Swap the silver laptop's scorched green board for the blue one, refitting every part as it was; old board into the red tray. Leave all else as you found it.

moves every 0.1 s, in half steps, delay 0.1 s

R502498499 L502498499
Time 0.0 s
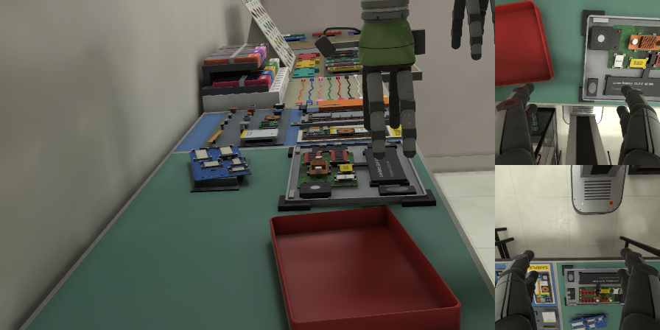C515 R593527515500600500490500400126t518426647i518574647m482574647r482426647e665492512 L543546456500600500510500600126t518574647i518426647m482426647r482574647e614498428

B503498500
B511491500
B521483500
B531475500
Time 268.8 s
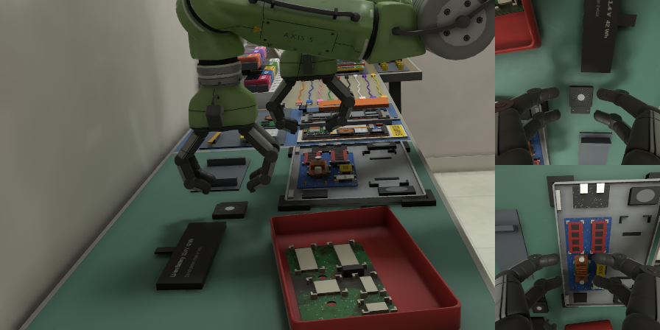C515 R521555507500600500599500489045t519469631i518530631m482530630r482470630e588514540 L488564461501600500401501511050t518533632i518467632m482468632r482533632e565510458

R495498563 L502512504
hold
L502498499
R501500497
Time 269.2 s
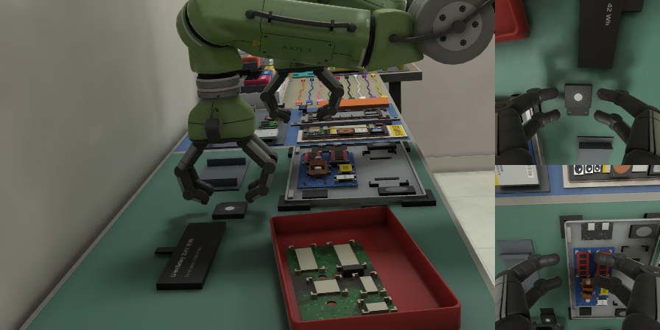C515 R520554521500600499599500489045t519469631i518530631m482530630r482470630e590514545 L488568463500600500401500511050t518533632i518467632m482467632r482533632e565512459

hold
hold
R496500547 L501512502
R489500592 L502524504
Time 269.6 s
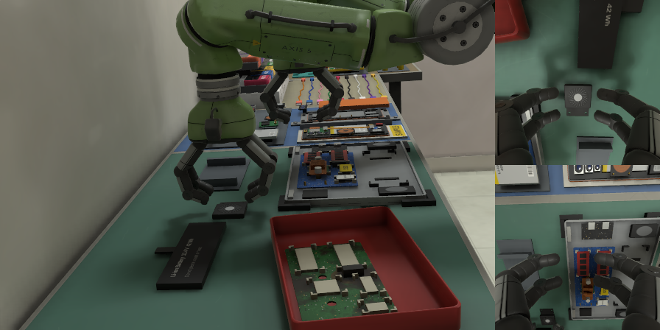C515 R520554520500600500599500489045t519469631i518530631m482530630r482470630e590514545 L488568463500600500401500511050t518533632i518467632m482467632r482533632e565512459

R487498610 L502526504
R488500603 L501520502
R493500564 L502512499
R501500522
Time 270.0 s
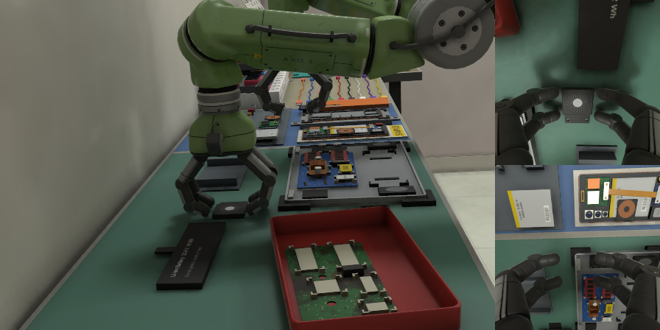C515 R517555541500600499599500489045t519469631i518530631m482530630r482470630e590514551 L488573463500600500401500511050t518533632i518467632m482467632r482533632e564513459

R503498501
hold
hold
L501498502
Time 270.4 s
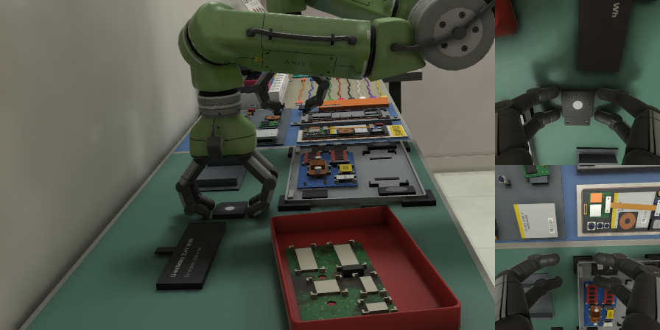C515 R517555544500600500599500489045t519469631i518530631m482530630r482470630e590514552 L488573463500600500401500511050t518533632i518467632m482467632r482533632e565513459

hold
R502498499
hold
hold
hold
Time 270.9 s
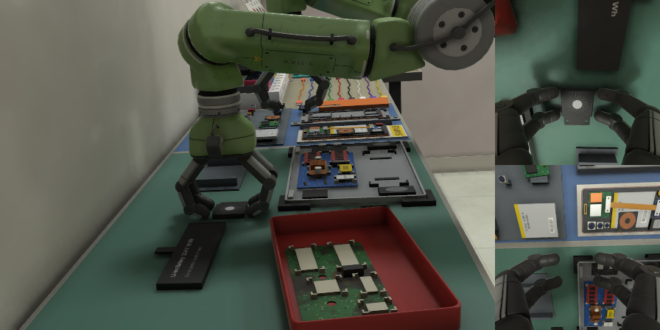C515 R516554544500600500599500489045t519469631i518530631m482530630r482470630e590513552 L487573463500600500401500511050t518533632i518467632m482467632r482533632e565513459

R497500534 Lt500495499i500505499m500505499r500495498
R494500566
R494500561 Lm500504499
R498498540 Lt500502501i500502499m500502499
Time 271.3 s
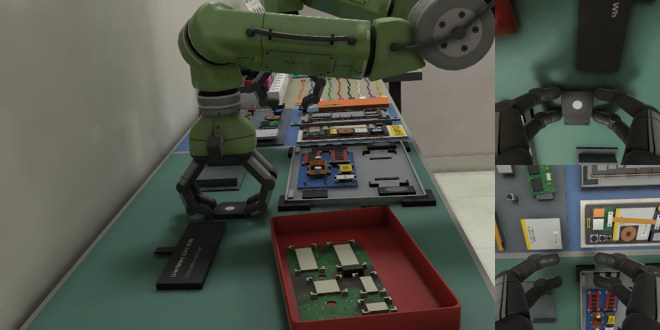C515 R515555552500600500599500489045t519469631i518530631m482530630r482470630e590513554 L487573463500600500401500511044t518530631i518470631m482470631r482530631e565513459

R499498518 Lt500501500i500505498m500505498r500495498
R502498504 L502496499t500497499i500508497m500508497r500492497
L502488499t500495499i500509497m500510497r500490497
L504478500m500508497
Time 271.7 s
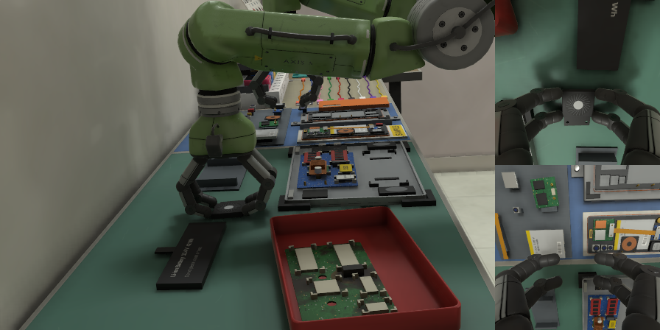C515 R515555556500600500599500489045t519469631i518530631m482530630r482470630e589513555 L487573463500600500401500511041t518530631i518473630m482472630r482528630e565513459

L510462502i500506498
L522450506t500496498
L546460511r500491496
L572476515
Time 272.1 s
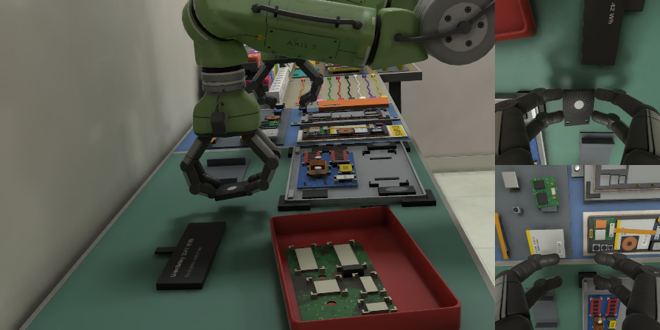C515 R515555556500600500599500489045t519469631i518530631m482530630r482470630e590513555 L490565464499600500401499511040t518530632i518474630m482473630r482529631e566512459

L591490519
L599498523
L592504521
Re498502501 L578506519e568502497
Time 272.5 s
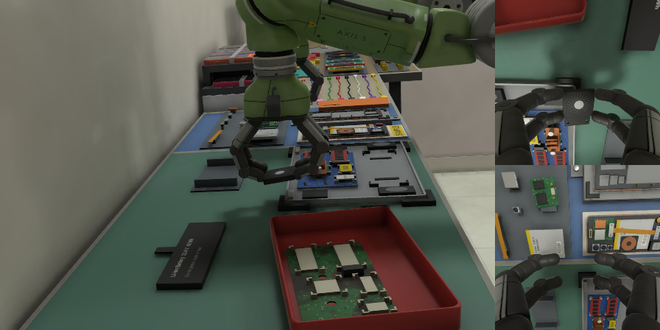C515 R515555556500600500599500489045t519469631i518530631m482530630r482470630e590513555 L509563468499600500401499511040t518530631i518474630m482473630r482529631e583515459

L551512513
L528516505
L512512502
hold
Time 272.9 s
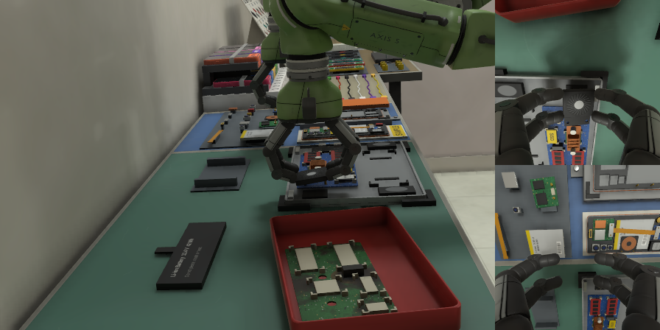C515 R515555556500600500599500489045t519469631i518530631m482530630r482470630e589513555 L519565471500600500401500511040t518530631i518474630m482473630r482529631e594516459

hold
Li500505499m500506499r500490496
hold
hold
hold
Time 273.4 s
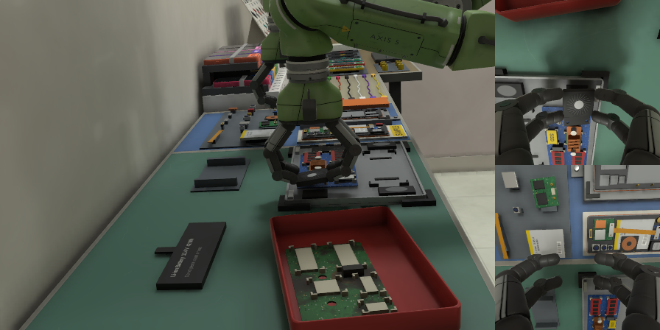C515 R515555556500600500599500489045t519469631i518530631m482530630r482470630e589513555 L519565471500600500401500511040t518530631i518474630m482473630r482529631e594517459

L504500498
hold
L502498499
hold
hold
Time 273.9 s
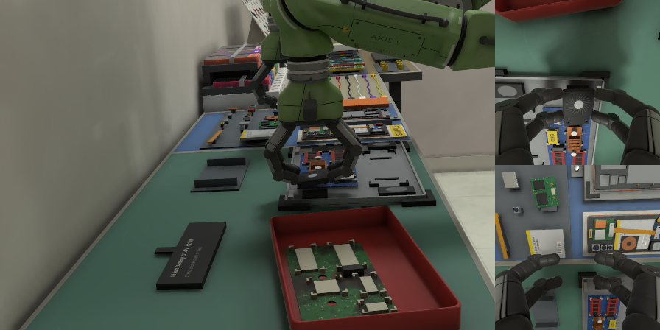C515 R515555556500600500599500489045t519469631i518530631m482530630r482470630e589513555 L519565471500600500401500511040t518530631i518473630m482473630r482529631e594517458

L503504501496500502500
L504510500494500502500
L504516500497500503500
L503520501499500503500
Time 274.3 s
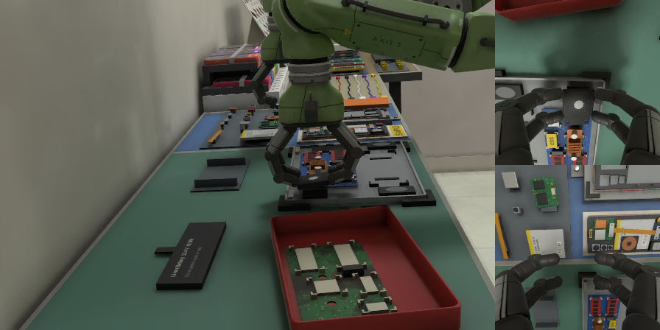C515 R515555556500600500599500489045t519469631i518530631m482530630r482470630e589513555 L519567471499600498401499511040t518530631i518473630m482473630r482529631e594517459

L503518501
L503516501i500505499
L503510501r500491496
L505508502
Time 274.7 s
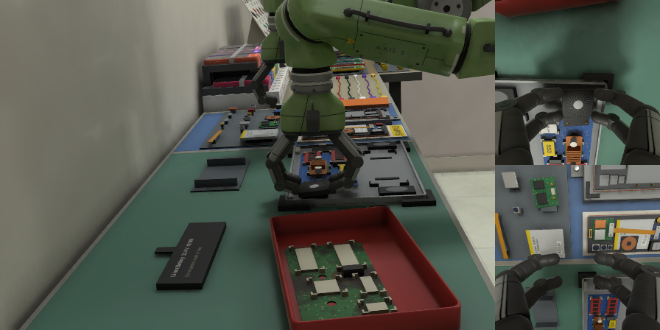C515 R515555556500600500599500489045t519469631i518530631m482530630r482470630e589513555 L519570471498600498401498511041t518529631i518473630m482472630r482528629e595519458

L504508500
L502508499
Li500507498
hold
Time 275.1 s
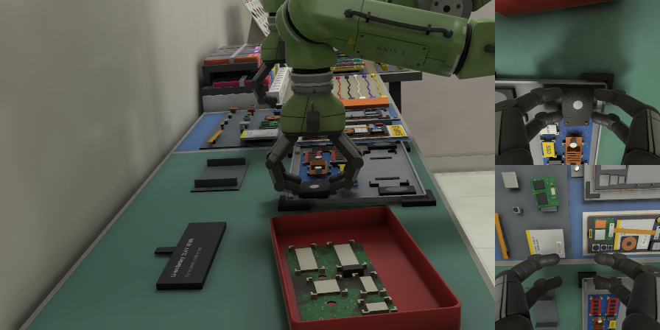C515 R515555556500600500599500489045t519469631i518530631m482530630r482470630e589513555 L519570471497600498401498511041t518529630i518472631m482472630r482528629e596519458

L504506500
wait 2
Lt500498500i500504499m500504499r500496499
L504504500t500500501i500501500m500501500r500499500
Lt500501500i500499500m500499500r500501500
L504502498t500502500i500498500m500498500r500502500
L504488498t500503500i500498500m500498500r500502502
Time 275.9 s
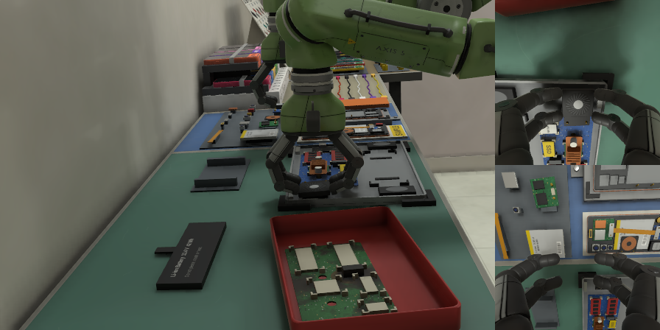C515 R515555556500600500599500489045t519469631i518530631m482530630r482470630e589513555 L519570471497600498401498511042t518530630i518472631m482471631r482529629e596519458

L502474499501500497500t500503501i500498500m500498500r500503503
L502464499503500497500i500497501m500498501r500502502
L502466499505498496500i500498500
L503478501t500499500
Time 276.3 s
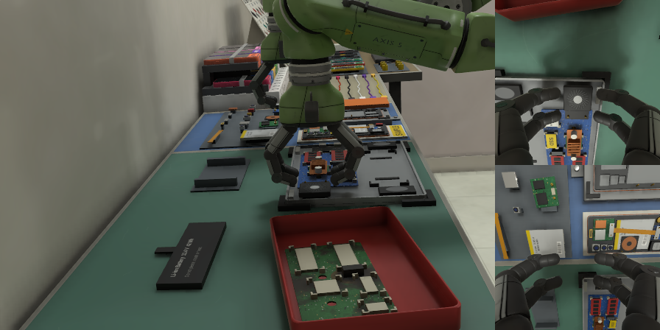C515 R515555556500600500599500489045t519469631i518530631m482530630r482470630e589513555 L519566471499600499401499511048t518533631i518469631m482469631r482532631e595517459

Lt500499500m500499500
L502498499
hold
hold
Lt500505505i500495505m500495505r500506505
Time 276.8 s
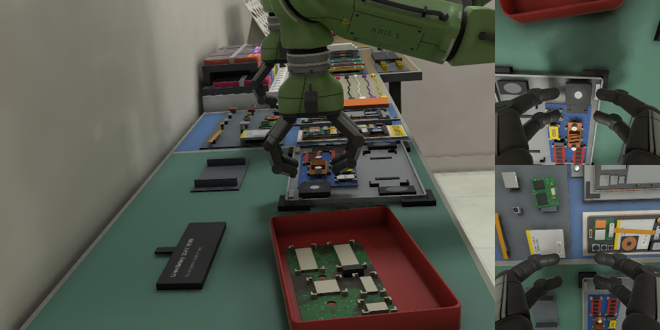C515 R515555556500600500599500489045t519469631i518530631m482530630r482470630e589513555 L519563471500600500401500510048t518532631i518468631m482468631r482532631e594516459

Lt500517513i500482513m500482513r500519513
Lt500527515i500468515m500468515r500532515
Lt500534509i500466509m500466509r500534509
Lt500522503r500522503
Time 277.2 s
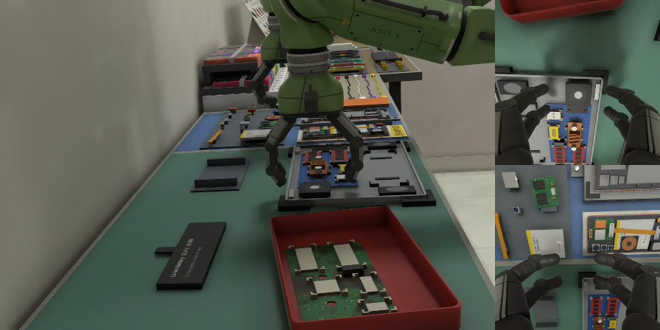C515 R515555556500600500599500489045t519469631i518530631m482530630r482470630e589513555 L519563471500600500401500510096t518555646i518442646m482442646r482558646e594516459

Lt500513500i500489500r500510500
Lt500505499i500497500m500497500r500503500
Lm500499500
Lt500495500i500504500m500503500r500497500
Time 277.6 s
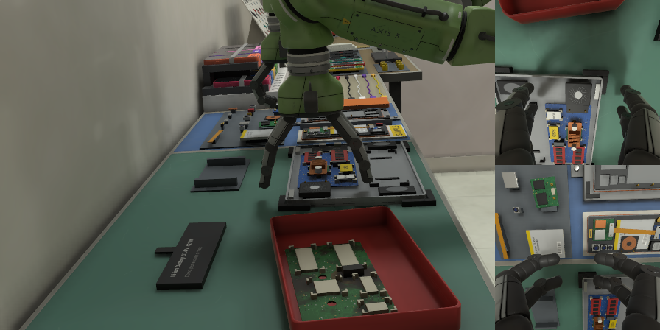C515 R515555556500600500599500489045t519469631i518530631m482530630r482470630e589513555 L519563471500600500401500510126t518574647i518426646m482426647r482574646e594516459

L502490499t500489500i500509500m500509500r500491500
L498482496t500488500i500512500m500512500r500488500
L485480485t500491500i500512500m500511500r500489500
L470482471t500494500i500512500m500511500r500489500
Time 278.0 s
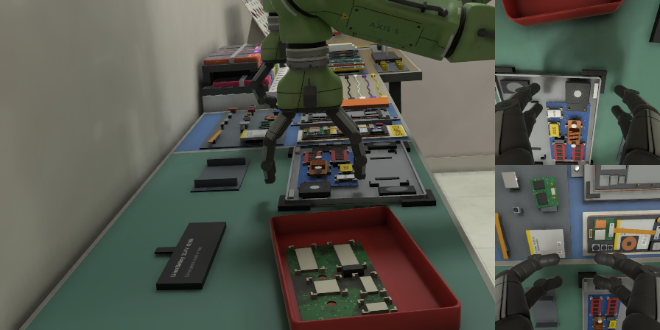C515 R515555556500600500599500489045t519469631i518530631m482530630r482470630e589513555 L519561470500600500401500510109t518562647i518437647m482437647r482563647e593515459

L452488453t500495500i500512500m500511500r500489500
L436494438t500495500i500512500m500511500r500489500
L429498431t500494500i500512500m500511500r500489500
L426498430499502503500t500493500i500512500m500511500r500488500
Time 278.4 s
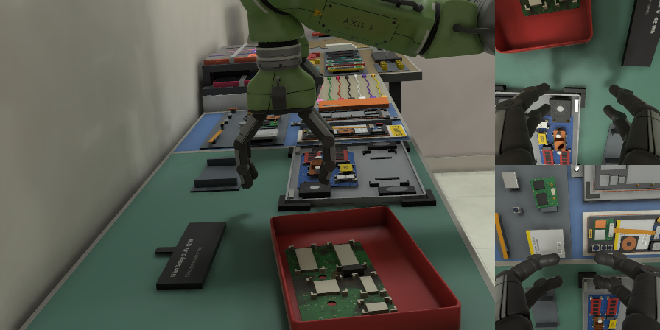C515 R515555556500600500599500489045t519469631i518530631m482530630r482470630e589513555 L507559459501600500401501510088t518555647i518451647m482450647r482550647e584512457

L426498430t500492500i500505500m500511500r500488500
L426496430t500492500i500505500m500505500r500495500
L427496431t500491500i500504500m500505500r500496500
L429500432t500491500
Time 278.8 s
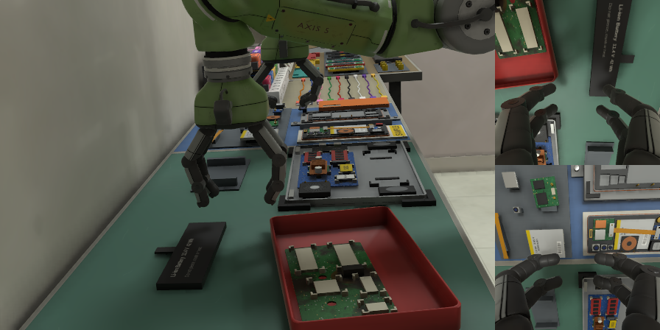C515 R515555556500600500599500489045t519469631i518530631m482530630r482470630e589513555 L490559444501600500401501511069t518545647i518460647m482460647r482539647e568508453

L442510442t500500499i500505499m500506499r500494499
L456520458t500497499i500510498m500511498r500489498
L475524478t500499500i500501500m500501500r500499500
L492522492t500493500i500504500m500503500r500497500
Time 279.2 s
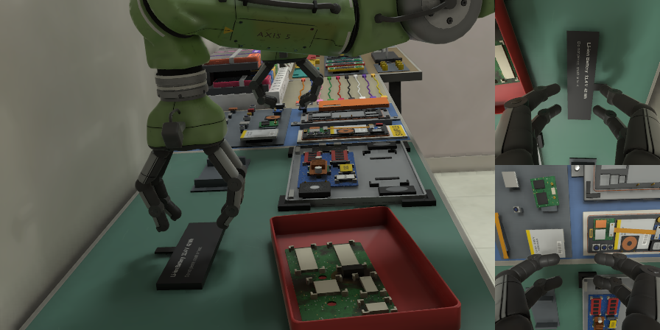C515 R515555556500600500599500489045t519469631i518530631m482530630r482470630e590513555 L479562433501600500401501511056t518540646i518468645m482468646r482532646e555503447

L500514500t500498500i500495501m500495501r500506501
hold
Lm500496500
hold
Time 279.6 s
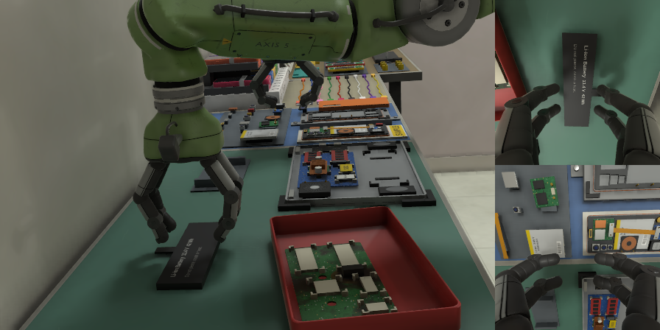C515 R515555556500600500599500489045t519469631i518530631m482530630r482470630e590513555 L478564432500600500401500511057t518537646i518464646m482465647r482536647e554504446

L503500501
L501512497500502500500
L502522495
L503524497
L502520499
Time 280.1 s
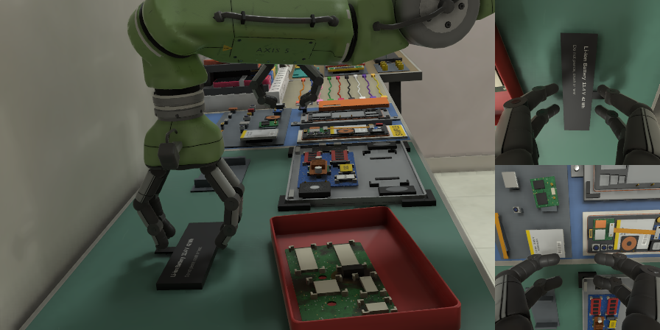C515 R515555556500600500599500489045t519469631i518530631m482530630r482470630e590513555 L478567432500600500401500512058t518537646i518463646m482463646r482537647e554505446

L501512502
hold
L503502501
hold
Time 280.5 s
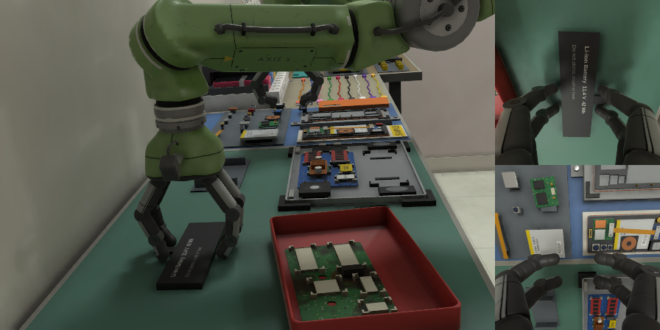C515 R515555556500600500599500489045t519469631i518530631m482530630r482470630e590513555 L478570431500600500401500512058t518537646i518463646m482463646r482537646e554505446

Lt500497500i500503500m500503500r500497500
Lt500495500i500505500m500505500r500495500
hold
Lt500495500i500505500m500505500r500495500
Lt500495500i500505500m500505500r500495500
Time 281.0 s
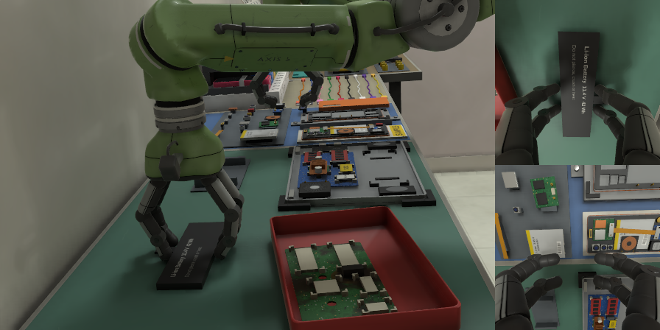C515 R515555556500600500599500489045t519469631i518530631m482530630r482470630e589513555 L478570431500600500401500512051t518532646i518466646m482466646r482533646e554505446

Lt500501500i500505500m500500501r500495500
Lt500498500i500504500m500504500r500497500
Lt500492498i500512498m500512498r500489498
Lt500486496i500518495m500519495r500482495
Lt500485496i500521494m500521494r500479494
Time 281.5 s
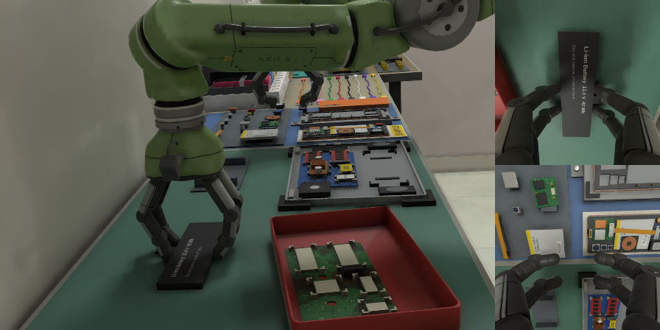C515 R515555556500600500599500489045t519469631i518530631m482530630r482470630e589513555 L478570431500600500401500512047t518531646i518468646m482468646r482531646e554505446

Li500520495
Lm500520495r500481495
hold
L503500501
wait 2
L503498501
L503496501
L503488501
L503476501
L509464505t500490498i500516496m500517496r500483496
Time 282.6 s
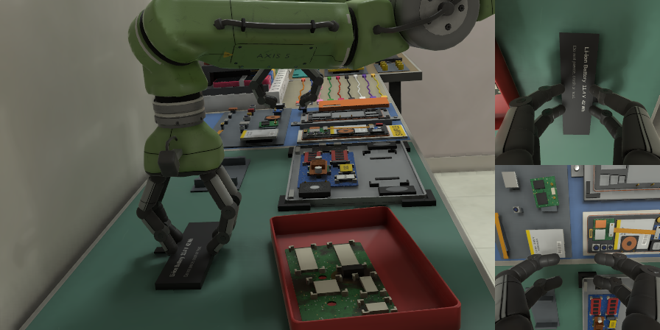C515 R515555556500600500599500489045t519469631i518530631m482530630r482470630e590513555 L478568431500600500401500512035t518524645i518474645m482473645r482527646e554505446

L514446512i500517496r500482495
L532450530i500516495m500517495
L551468548t500490497
L567484560i500516495
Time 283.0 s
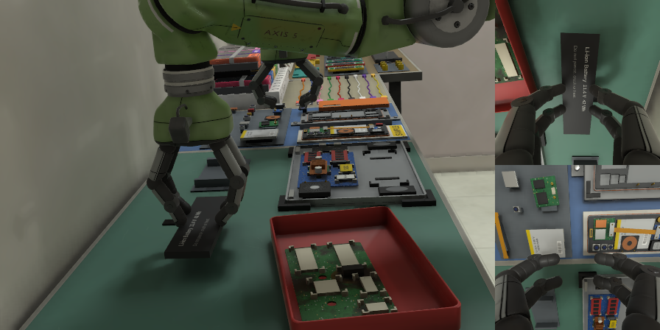C515 R515555556500600500599500489045t519469631i518530631m482530630r482470630e590513555 L482560436499600500401499512035t518525646i518474646m482474646r482527646e557505448

L576494570
L579498573
L579498573
L581498572
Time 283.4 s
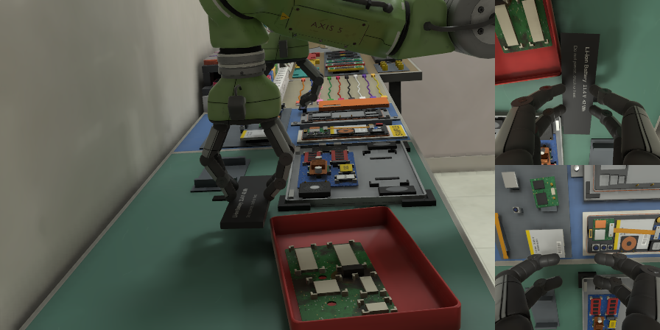C515 R515555556500600500599500489045t519469631i518530631m482530630r482470630e589513555 L498558450499600500401499512035t518525646i518474646m482474646r482527646e573510454

L582500574
L580500574
L579500573
L579500573
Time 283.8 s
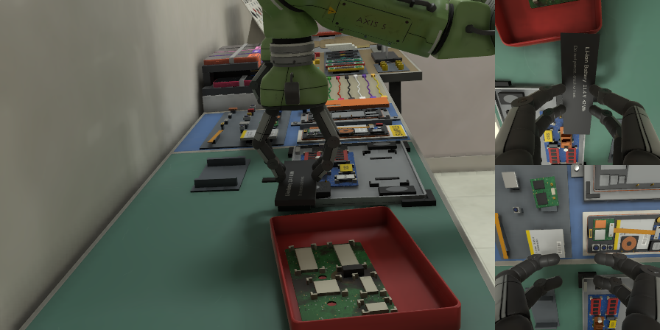C515 R515555556500600500599500489045t519469631i518530631m482530630r482470630e589513555 L515558466499600499401499512035t518525646i518474646m482474646r482527646e589513458

L582500574
L581498572
L581498572
L579500573
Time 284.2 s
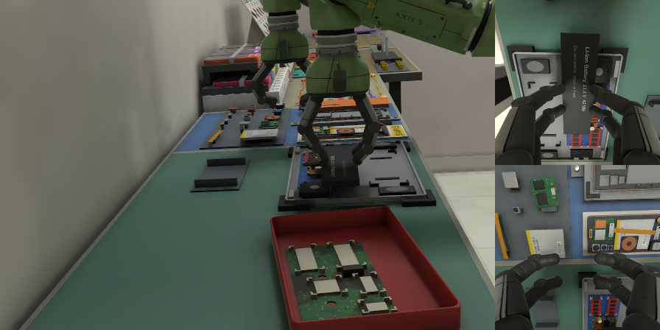C515 R515555556500600500599500489045t519469631i518530631m482530630r482470630e589513555 L532558481499600499401499512035t518525646i518474646m482474646r482527646e602515458

L578502571
L567504560501498497500
L554508549
L535514531
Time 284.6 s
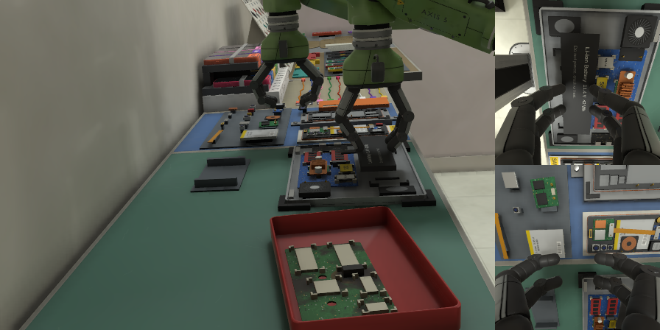C515 R515555556500600500599500489045t519469631i518530631m482530630r482470630e589513555 L547559495500600499401500511035t518525646i518474646m482474646r482527646e609517455

L520514515
L507508506
L503502501
hold
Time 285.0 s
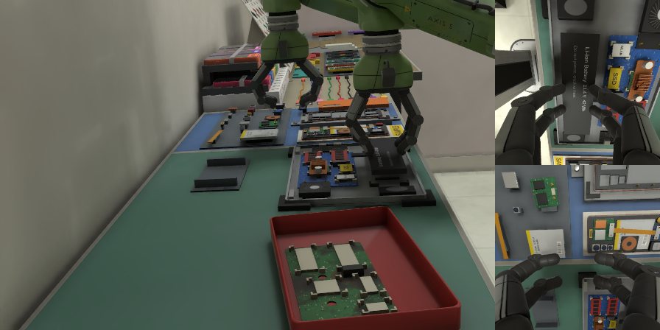C515 R515555556500600500599500489045t519469631i518530631m482530630r482470630e589513555 L550562498500600500401500511035t518525646i518474646m482474646r482527646e610518454

hold
L502508499501500502500
L502518499
L504520498499500503500
L502514499
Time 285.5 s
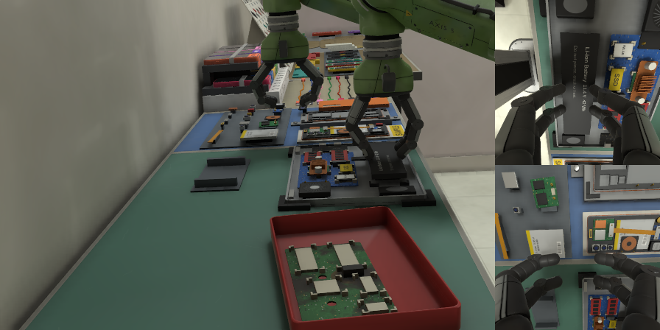C515 R515555556500600500599500489045t519469631i518530631m482530630r482470630e589513555 L550564498500600500401500511035t518525646i518474646m482474646r482527646e611520454

L503508503
hold
L504502498
L500502496
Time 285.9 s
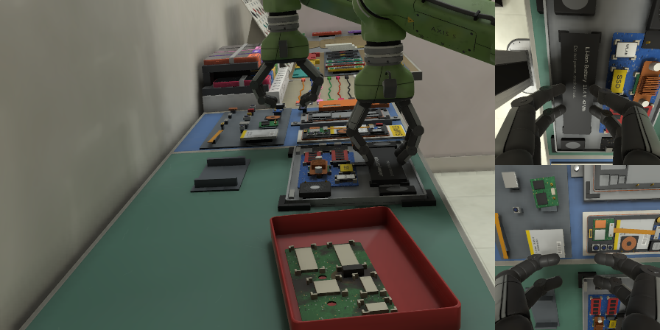C515 R515555556500600500599500489045t519469631i518530631m482530630r482470630e589513555 L550566498499600499401499511035t518525646i518474646m482474646r482527646e611520453

hold
L502502499
hold
hold
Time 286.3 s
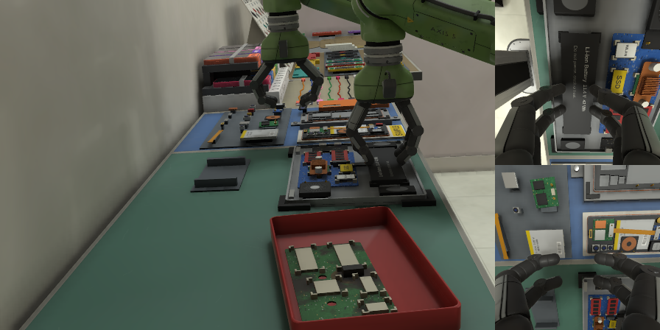C515 R515555556500600500599500489045t519469631i518530631m482530630r482470630e589513555 L550566498499600499401499511035t518525646i518474646m482474646r482527646e611520453

hold
Lm500516495
Lt500495498i500510497m500510497r500488496
L504500498t500504500i500499500m500499500r500499499
L504498498t500511501i500491501m500491501r500508501
L503488501t500512501i500489501m500489501r500509501
L503472501t500508501i500490501
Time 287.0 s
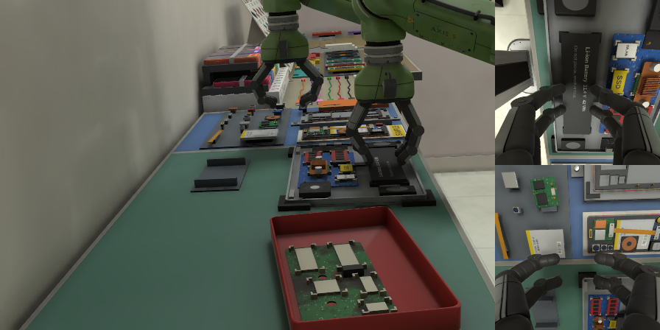C515 R515555556500600500599500489045t519469631i518530631m482530630r482470630e589513555 L550566498499600499401499511040t518529646i518473646m482473646r482528646e611520453

L502448499t500502500i500496500
L500428496m500499500r500501500
L497426484
L493440464499500498500
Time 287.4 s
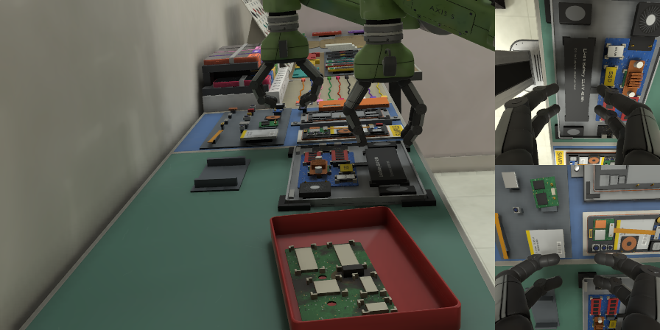C515 R515555556500600500599500489045t519469631i518530631m482530630r482470630e589513555 L550555498499600500401499511056t518536647i518464647m482464647r482536647e610516454

L486464432
L480486408
L480496402500500500500
L481500410
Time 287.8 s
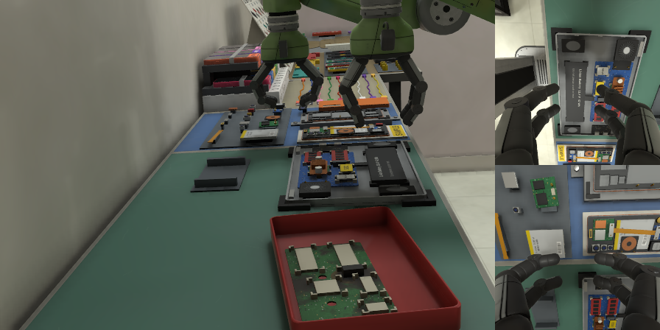C515 R515555556500600500599500489045t519469631i518530631m482530630r482470630e589513555 L547547485500600500401500511056t518536647i518464647m482464647r482536647e613509453

L487500434
L494500461
L497500482
L499500494
